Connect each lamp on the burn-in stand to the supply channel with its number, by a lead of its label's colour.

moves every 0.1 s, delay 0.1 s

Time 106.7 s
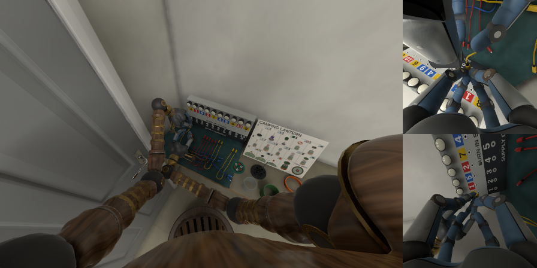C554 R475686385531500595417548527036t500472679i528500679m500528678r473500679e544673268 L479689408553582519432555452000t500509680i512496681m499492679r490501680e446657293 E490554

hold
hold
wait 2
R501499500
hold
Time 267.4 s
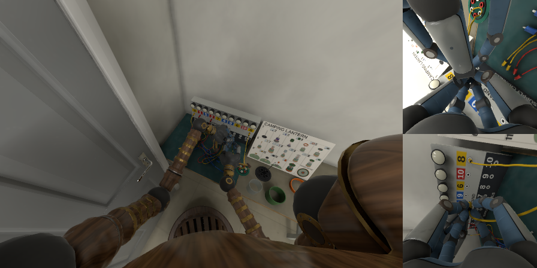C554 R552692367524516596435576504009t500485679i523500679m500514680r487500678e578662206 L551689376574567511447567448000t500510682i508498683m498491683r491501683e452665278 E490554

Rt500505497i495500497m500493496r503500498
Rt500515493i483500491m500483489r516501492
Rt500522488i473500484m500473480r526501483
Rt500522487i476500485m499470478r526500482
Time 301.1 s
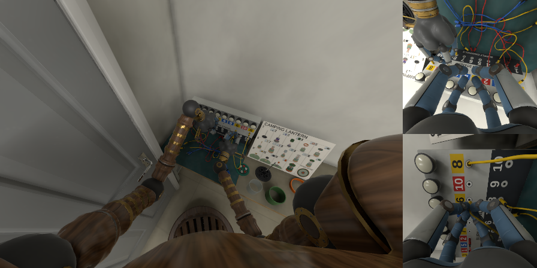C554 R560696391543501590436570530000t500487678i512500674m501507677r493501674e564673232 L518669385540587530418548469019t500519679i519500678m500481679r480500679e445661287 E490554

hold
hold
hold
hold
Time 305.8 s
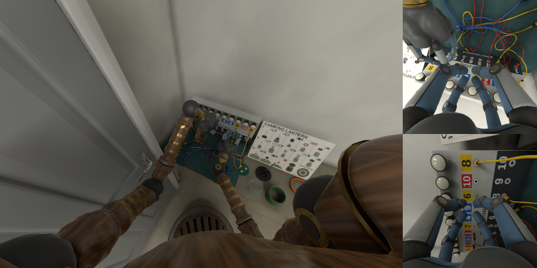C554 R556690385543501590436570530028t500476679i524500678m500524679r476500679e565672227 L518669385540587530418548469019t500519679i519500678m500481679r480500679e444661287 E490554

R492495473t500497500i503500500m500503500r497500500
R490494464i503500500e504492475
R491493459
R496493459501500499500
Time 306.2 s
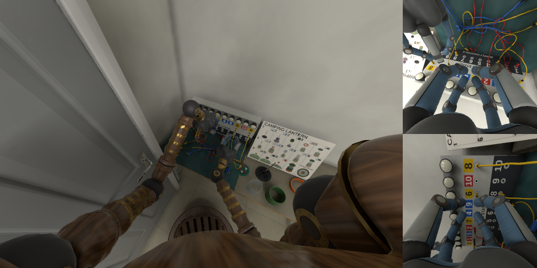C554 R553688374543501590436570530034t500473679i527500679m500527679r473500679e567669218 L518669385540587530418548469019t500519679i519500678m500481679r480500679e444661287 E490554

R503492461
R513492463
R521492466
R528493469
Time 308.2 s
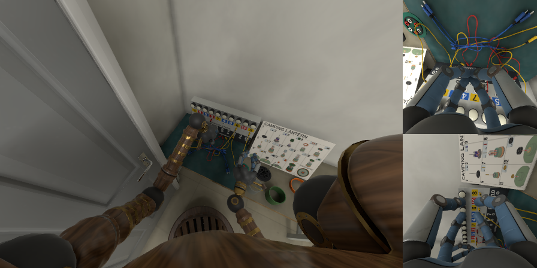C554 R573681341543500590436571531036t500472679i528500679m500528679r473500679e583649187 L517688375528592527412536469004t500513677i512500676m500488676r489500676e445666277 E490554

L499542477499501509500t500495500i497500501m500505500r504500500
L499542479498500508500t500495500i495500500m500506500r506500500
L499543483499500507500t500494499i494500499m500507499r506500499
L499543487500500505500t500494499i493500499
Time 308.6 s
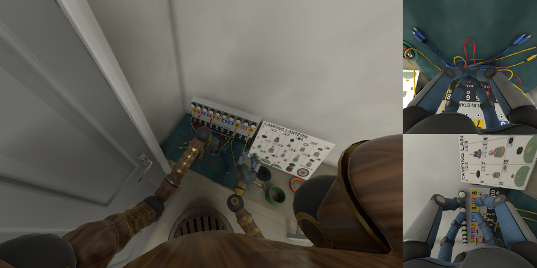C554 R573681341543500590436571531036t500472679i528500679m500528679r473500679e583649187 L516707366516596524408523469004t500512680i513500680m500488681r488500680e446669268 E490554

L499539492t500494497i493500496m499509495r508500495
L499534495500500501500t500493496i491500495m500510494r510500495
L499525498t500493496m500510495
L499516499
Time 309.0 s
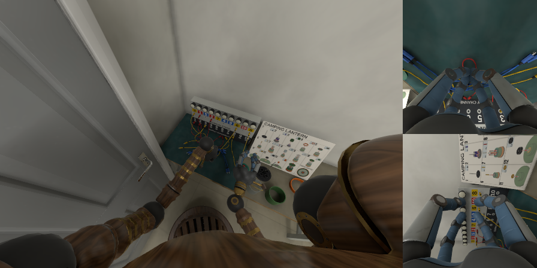C554 R573681341543500590436571531036t500472679i528500679m500528679r473500679e583649187 L516725363511597524407518469002t500511680i512500680m500489681r489500681e447671263 E490554

L499509499
L499504498t500482490i476500485m500526484r526500484
L497503493t500471480i461500470m500542468r541501468
L494503487t500466474i453500459m500549456r548501457
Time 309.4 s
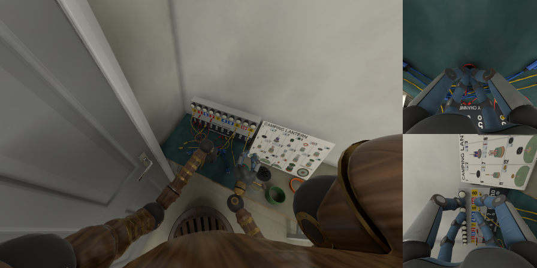C554 R573681341543500590436571531036t500472679i528500679m500528679r473500679e583649187 L516730363511597524407518469000t500509680i511500680m500490681r490499681e447671262 E490554

L492502483i454501460m500549457
L490502480
L490502479r547501458
L490502479
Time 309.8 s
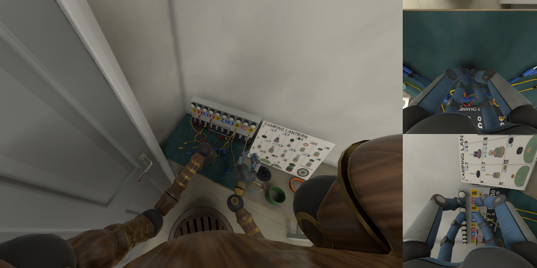C554 R573681341543500590436571531036t500472679i528500679m500528679r473500679e583649187 L513730356511596524407519469000t500508679i509499679m500490681r491499680e446673255 E490554

L490502480
L490502480
L490502480
L490502480
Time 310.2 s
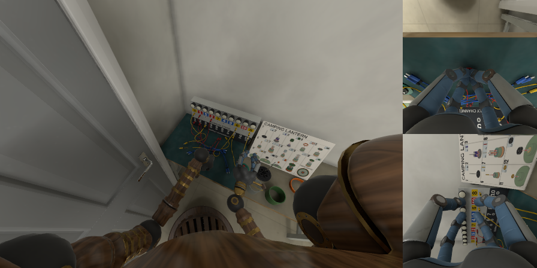C554 R573681341543500590436571531036t500472679i528500679m500528679r473500679e583649187 L509730349512596524407519469000t500507679i509499679m500490681r491499680e445675245 E490554

L490501481
L492497484t500468476i455501461m500548458r547501459
L496487493t500477483i465501473m500537470r537501471
L500474502t500490493i483501489m500518488r517501488
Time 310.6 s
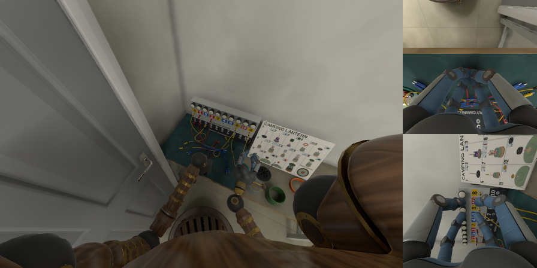C554 R573681341543500590436571531036t500472679i528500679m500528679r473500679e583649187 L506730341511596524407519469000t500508679i510499679m500490681r491499680e445675236 E490554

L502462507t500506500i504501499m500496498r496501498
L502455512500500500500t500510500i509500500m500491499r490501499
L500457523502500499500i508500500m500492499
L498463535503500498500
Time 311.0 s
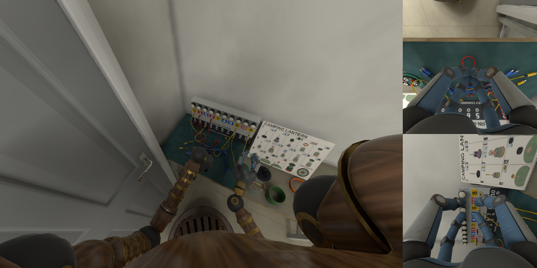C554 R573681341543500590436571531036t500472679i528500679m500528679r473500679e583649187 L506715344511596524407519469007t500514679i514500679m500487679r486500679e445675242 E490554

L497466541504500497500t500502500
L497467542505500497500i501500500
L496468541505500498500
L496468540505500498500
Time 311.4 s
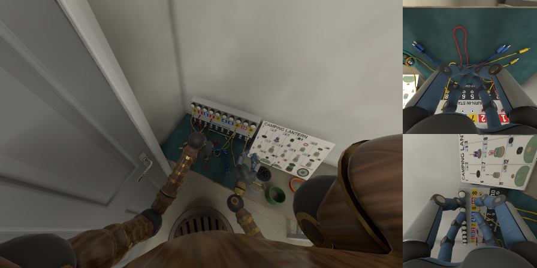C554 R573681341543500590436571531036t500472679i528500679m500528679r473500679e583649187 L506699361514594530407524470018t500519679i519500679m500481679r481500679e445672258 E490554

L497470536505500497500
L498475529504500498500
L499486516
hold
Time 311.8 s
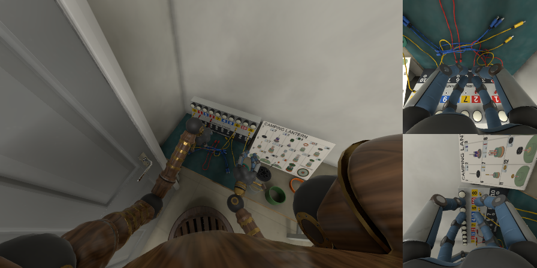C554 R573681341543500590436571531036t500472679i528500679m500528679r473500679e583649187 L505687378517592536408528472018t500519679i519500679m500481679r480500679e444668273 E490554

L499499499501500499500
hold
L500500499t500498500i498500500m500502500r503500500
L505505500499500501500t500494497i491500496m500508496r509500496
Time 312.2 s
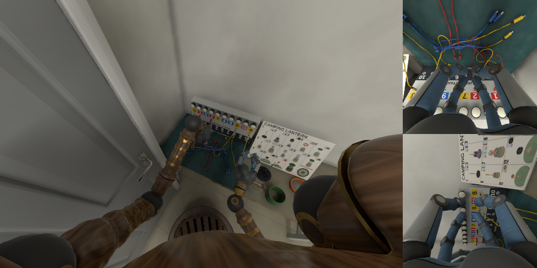C554 R573681341543500590436571531036t500472679i528500679m500528679r473500679e583649187 L505686379518591537408529472018t500519679i519500679m500481679r480500679e444668274 E490554

L512510503498500501500t500498500i497500500m500502500r503500500
L523519506497500502500t500497498i495500497m500505497r506500497
L532526508495500502500t500489494i484500490m500516490r516500490
L537530509494501503500t500497501i498500501m500502501r502500501
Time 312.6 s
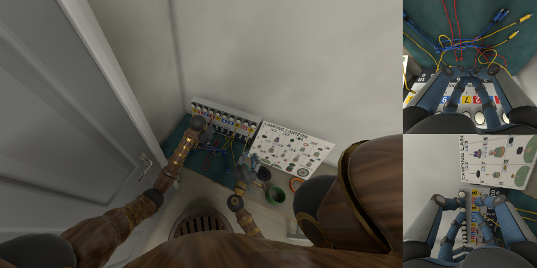C554 R574681341543500590436571531036t500472679i528500679m500528679r473500679e583649187 L511691381516593534408526471010t500516678i514500678m500485677r486500678e446666278 E490554

L538532510494501503500
L538533510494500502500t500499502i500500503m500500503r500500503
L535534509494500502500t500495500i496500501m500504501r504500501
L527536507496500502500t500494500i495500500m500505500r505500500
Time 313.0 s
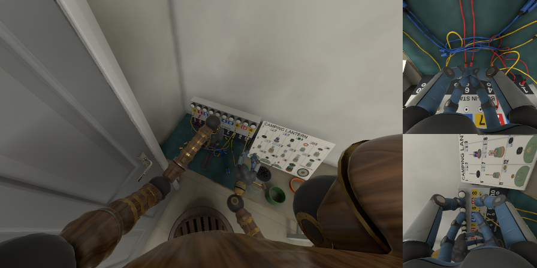C554 R573681341543500590436571531036t500472679i528500679m500528679r473500679e583649187 L527706385511596524407519469007t500513679i513500679m500487679r487500679e454659290 E490554

L518538504498500501500t500493499i494500499m500507499r506500499
L509535501t500493497i492500496m500508496r508500496
L502528500t500493496i490500495m500510495r510500495
L499518499t500493496
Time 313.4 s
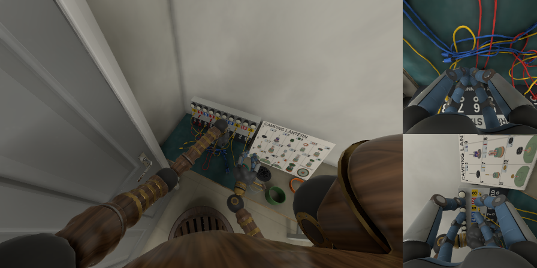C554 R573681341543500590436571531036t500472679i528500679m500528679r473500679e583649187 L536722388508598519406514469003t500511681i511500681m500488681r489500681e461653296 E490554

L499509498
L498503493
L496501488t500482489i475500484m500526484r525501484
L493500484t500470480i459500469m500541469r541501469
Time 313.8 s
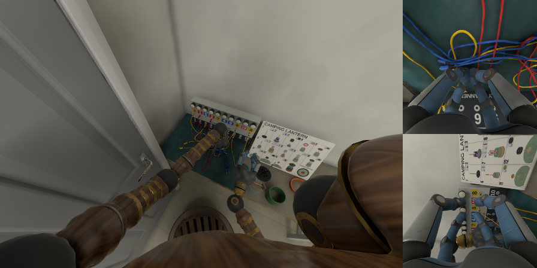C554 R573681341543500590436571531036t500472679i528500679m500528679r473500679e583649187 L536728387509598520406515469003t500511681i511500681m500488681r489499681e461654294 E490554

L492500481t500465473i452500458m500548458r548500458
L492501481
L493502481t500466474
L494503481
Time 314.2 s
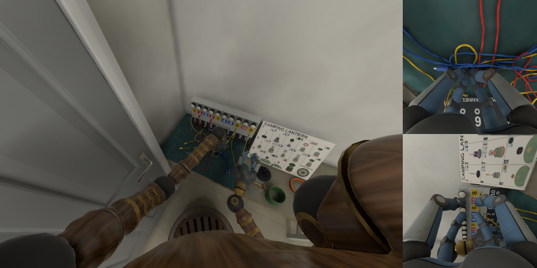C554 R573681341543500590436571531036t500472679i528500679m500528679r473500679e583649187 L533728380509598520406515469000t500509679i509499680m500490680r491499680e457660288 E490554

L494504481499500500500
L493502482
L492502482
L492501481
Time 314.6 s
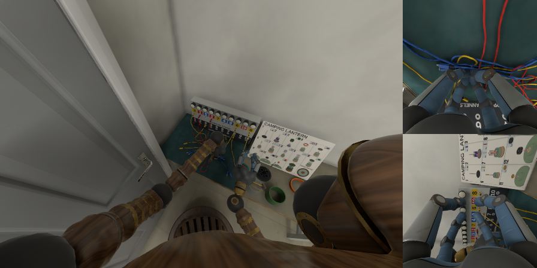C554 R573681341543500590436571531036t500472679i528500679m500528679r473500679e583649187 L530729372510598519406515469000t500509679i509499680m500490680r491499680e454664280 E490554

L492501480i454501459
L492502480
L492502481
L492502480
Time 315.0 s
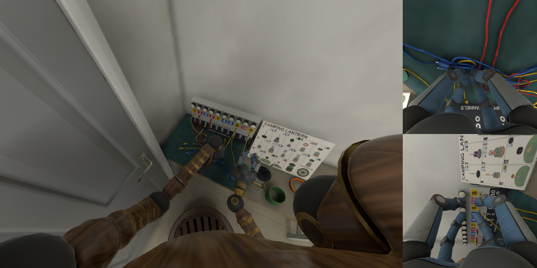C554 R573681341543500590436571531036t500472679i528500679m500528679r473500679e583649187 L527730364510598520406516469000t500509679i508499679m500490680r491499680e452668272 E490554

L492502481
L495498490
L500492499
L503483506
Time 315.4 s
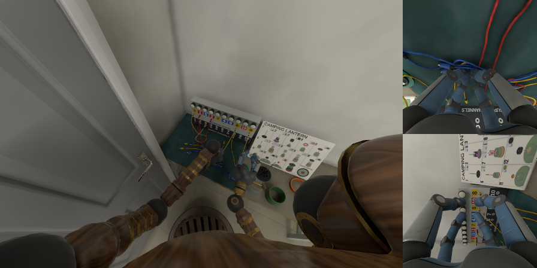C554 R573681341543500590436571531036t500472679i528500679m500528679r473500679e583649187 L524729358510598520406516469000t500509679i509499680m500490680r491499680e450670266 E490554

L503473508t500467475i454501460m500546460r546501460
L502464507t500476482i465501472m500535472r535501472
L500460504501501500500t500495494i490501490m500512490r511501490
L494463503502506498500t500509499i508501498m500493498r492501498
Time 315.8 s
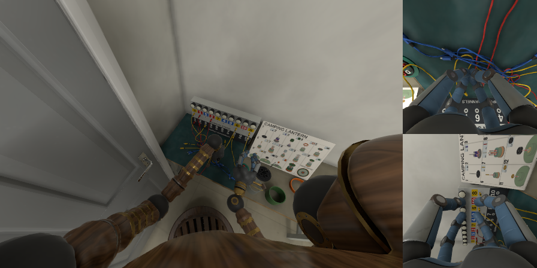C554 R573681341543500590436571531036t500472679i528500679m500528679r473500679e583649187 L526719361509598519406515469000t500509680i509499680m500490680r491499680e451668271 E490554

L487470502504511497500t500509500i510500500m500491500r490500500
L482475503505514496500m500492501
L481477503506515495500
L481478504506516495500t500501500r498500500
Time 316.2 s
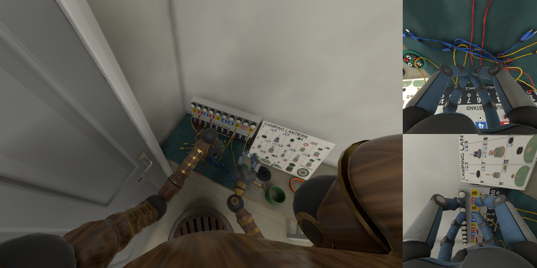C554 R573681341543500590436571531036t500472679i528500679m500528679r473500679e583649187 L521705363516596523404520484016t500518679i518500679m500482679r483500679e448669269 E490554

L481479504506516496500
L483480504505514496500
L486484502504511497500
L491490501503506498500
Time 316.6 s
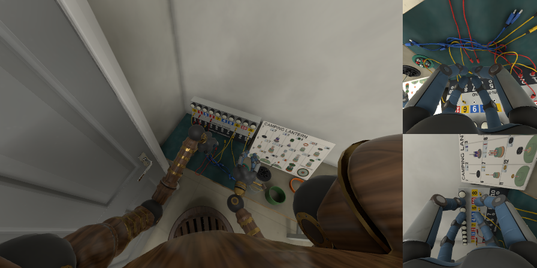C554 R573681341543500590436571531036t500472679i528500679m500528679r473500679e583649187 L514695365529592526404528509019t500519679i519500679m500481679r481500679e444671265 E490554

hold
hold
hold
hold
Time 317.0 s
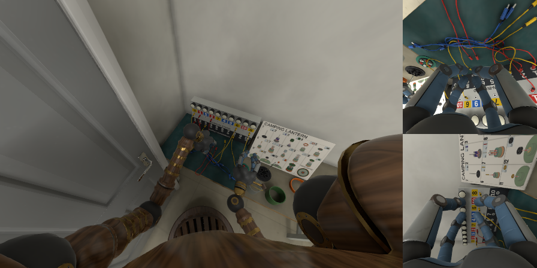C554 R573681341543500590436571531036t500472679i528500679m500528679r473500679e583649187 L512693366532591527405529515019t500519679i519500679m500481679r481500679e443671264 E490554

R497499500 L502500498500502500500
R494499501 L504501496500504501500
R493500502 L506501494499507501500
R494500502 L509501493499511501500
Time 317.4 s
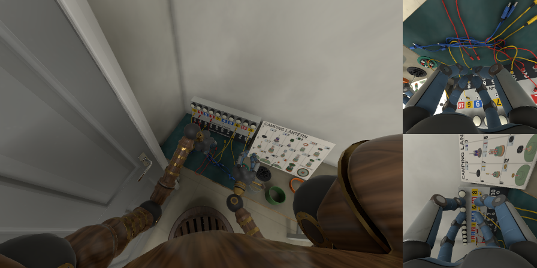C554 R572681341543500590436571531036t500472679i528500679m500528679r473500679e583649188 L513693365532591525406528517019t500519679i519500679m500481679r481500679e444671265 E490554

R494499501 L513502491500514502500
R495499501 L516503489500515502500
R497499500 L516503488499516502500e499496512
L516503488499517502500
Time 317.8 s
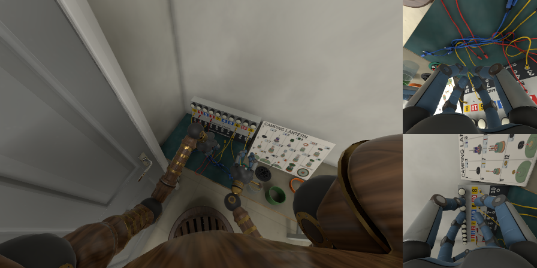C554 R570681342543500590436571531036t500472679i528500679m500528679r473500679e582651189 L519694361534592518410526535019t500519679i519500679m500481679r481500679e444670268 E490554

R499499499 L516502489500517502500
L517503489500517502500
L517503489499516503500
L517503488499516502500
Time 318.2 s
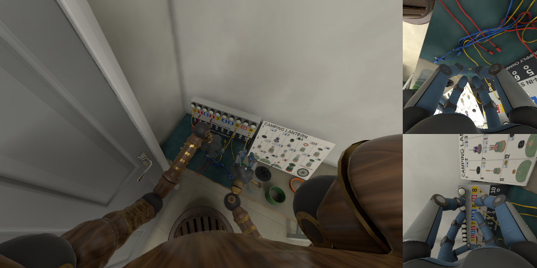C554 R570681343543500590436571531036t500472679i528500679m500528679r473500679e582651189 L527696357534594509421523557019t500519679i519500679m500481679r481500679e444668273 E490554

L517502489500517502500
L516504489499517502500
L514507490499515502500
L512513490500514502500
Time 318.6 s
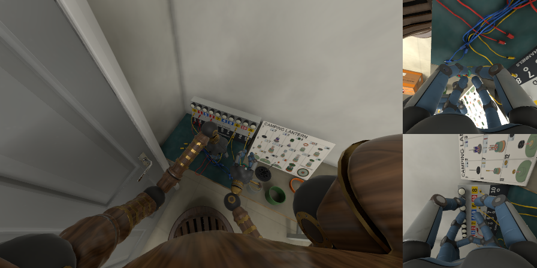C554 R570681343543500590436571531036t500472679i528500679m500528679r473500679e582651189 L534698352531595499438521575019t500519679i519500679m500481679r481500679e446665280 E490554

L509520493500513501500
L506525495499511501500
L503528497500508501500
L501527498500505500500
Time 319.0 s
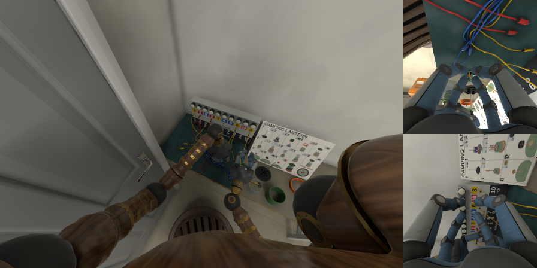C554 R570681343543500590436571531036t500472679i528500679m500528679r473500679e581651189 L539707349527596492453521586019t500519679i519500679m500481679r481500679e448663283 E490554

L500520498500503500500
L499513499501502500500
L499506499501501500500
hold
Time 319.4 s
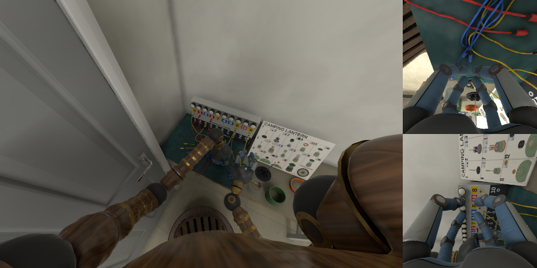C554 R570681342543500590436571531036t500472679i528500679m500528679r473500679e581651189 L539716348526596490459520589019t500519679i519500679m500481679r481500679e448664282 E490554

hold
L500504499501500501500
L501510498501499503500
L503516497502498504500
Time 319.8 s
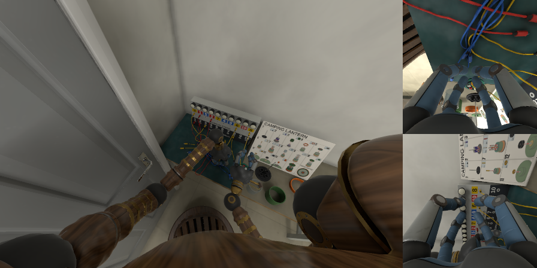C554 R570681342543500590436571531036t500472679i528500679m500528679r473500679e582651189 L539718348525596491459519589019t500519679i519500679m500481679r481500679e448664282 E490554

L505520498502498504500
L503520498
L502515498501499501500
L500510498
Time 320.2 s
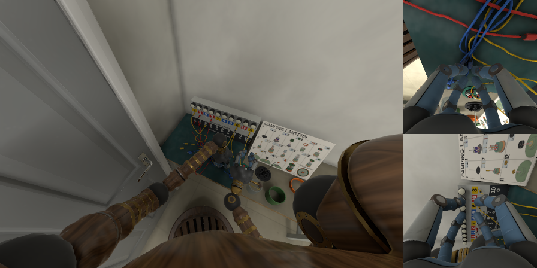C554 R570681342543500590436571531036t500472679i528500679m500528679r473500679e581651189 L541726348520598493456516588019t500519679i519500679m500481679r481500679e450663282 E490554

L500505499
L499502499
hold
Lt500497500i499500501m500503500r502500500
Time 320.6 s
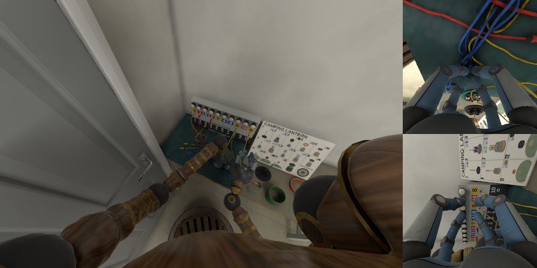C554 R570681343543500590436571531036t500472679i528500679m500528679r473500679e581651189 L541729348520598494455515588019t500519679i517500678m500481679r481500679e451664282 E490554

Lt500499500i497500501m500505500r505500500
Lm500505500
Lt500501500i496501501m500506500r505500500
Li495501500m500506500r505500500
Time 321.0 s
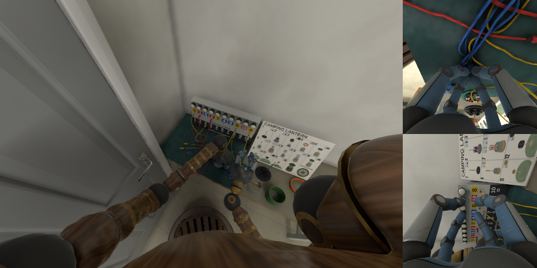C554 R570681343543500590436571531036t500472679i528500679m500528679r473500679e581651189 L541729348520598494455515588014t500518679i515499679m500484679r484500679e451664282 E490554

Li499501500m500506500r505500500
Li500501499m500507499r506500500
Lm500509501r506500500
Lm500509500r508499501
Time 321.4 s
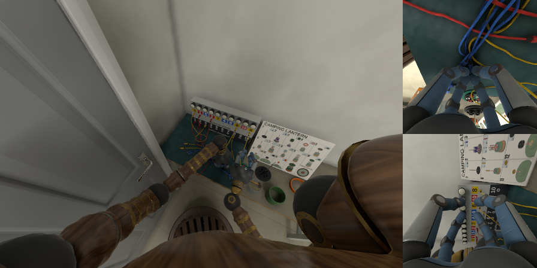C554 R570681343543500590436571531036t500472679i528500679m500528679r473500679e581651189 L541729348520598494455515588011t500519679i514499680m500489681r488501680e451664282 E490554

Lm500509497r510499499
Lt500494497i490501495m499515492r513498492
hold
Lt500494497
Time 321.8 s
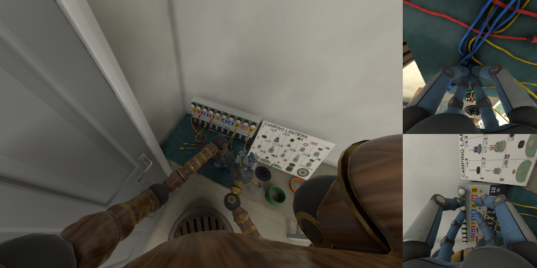C554 R570681343543500590436571531036t500472679i528500679m500528679r473500679e581651189 L541729348520598494455515588008t500519679i515499679m502491683r492503683e451664282 E490554

Lm499514493r510497493
Lt500494497i489501494m499516492r511497492
Lt500493497i488501494m499517491r513497492
Lt500492496i487501493m499518490r514497492
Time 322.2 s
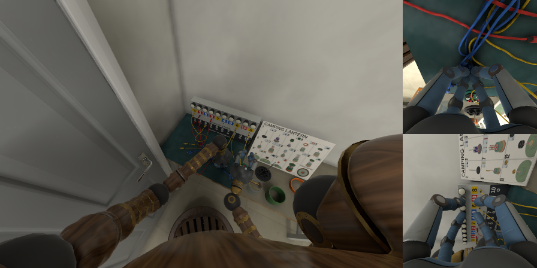C554 R570681343543500590436571531036t500472679i528500679m500528679r473500679e581651189 L541729348520598494455515588006t500517678i514499679m501491683r493503680e451664282 E490554

Lt500492496i486501492m499520489r515497491
Lt500492496i486501492
L500499499t500494497i490501494m499513492r509497493
Lt500498499i498501498m499500495r498497497
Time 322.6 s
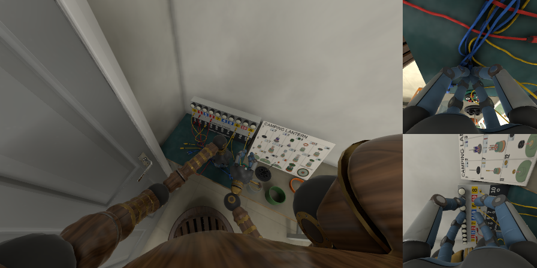C554 R570681343543500590436571531036t500472679i528500679m500528679r473500679e581651189 L541729348520598494455515588005t500517678i513499679m501492683r493503679e451664282 E490554

L499499499t500501501i504500500m499488499r490497500
Lt500499501i500501501m499500500r501498502
Lt500496501i501501501m500510500r503499501
Lt500495500m500512499r506499499
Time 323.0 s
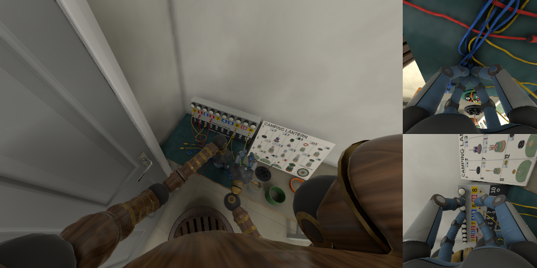C554 R570681343543500590436571531036t500472679i528500679m500528679r473500679e581651189 L541729348520598494455515588012t500517679i515499679m500485682r487501680e451664282 E490554

L500500499t500494499m500512496r509499499
Lt500494500
Lt500493499r509499498
Lt500492498m498507497
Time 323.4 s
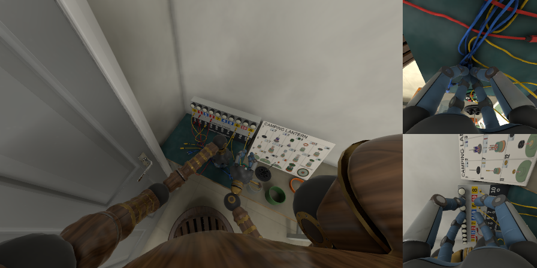C554 R570681343543500590436571531036t500472679i528500679m500528679r473500679e582651189 L541729348520598494455515588002t500514681i516499680m502491683r490501683e451664282 E490554

Lt500490499
Lt500490499
Lt500486494i488501494m498516492r517500492
Lt500476483i470501482m497536478r538501478
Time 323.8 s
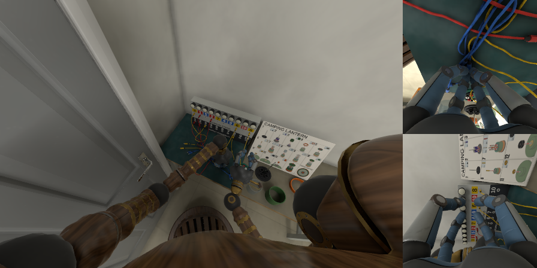C554 R570681343543500590436571531036t500472679i528500679m500528679r473500679e582651189 L541729348520598494455515588000t500510683i517499680m503491683r489499684e451664282 E490554

Lt500466473i455501466m497551460r554502460
Lt500464471i452501461m497555454r558502453
hold
Lr556502454
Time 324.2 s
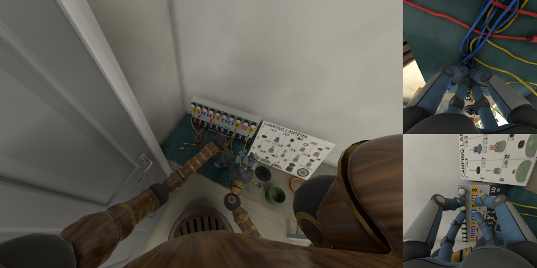C554 R570681343543500590436571531036t500472679i528500679m500528679r473500679e581651189 L541729348520598494455515588000t500508681i516499680m504494682r492498683e451664282 E490554

hold
hold
hold
hold
hold
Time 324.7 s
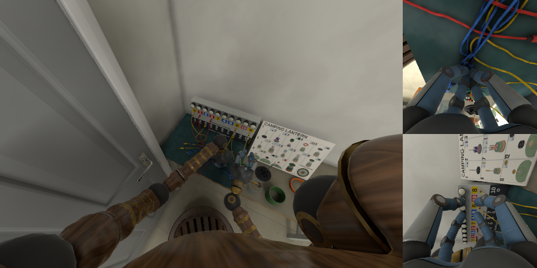C554 R570681343543500590436571531036t500472679i528500679m500528679r473500679e581651189 L541729348520598494455515588000t500508681i516499680m504494682r492498683e451664282 E490554

L499497499
L499492499
L499489499t500466474i454500464m495551459r553502458
L499490499t500472480i461500472m495543469r545502468
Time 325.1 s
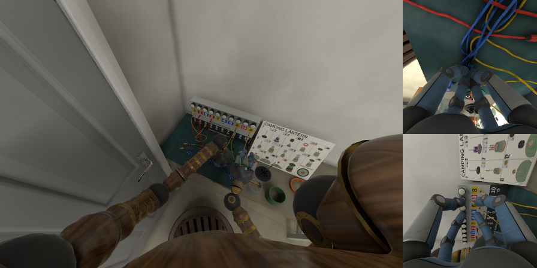C554 R570681343543500590436571531036t500472679i528500679m500528679r473500679e581651189 L541727348520598494455515588000t500508681i516500680m505494682r492498683e451664282 E490554

L499494499t500473481i462500474m495541471r543503470
hold
hold
L500499499t500478485i469500480m495534478r536503477
Lt500481488i473500483m495529482r532503481
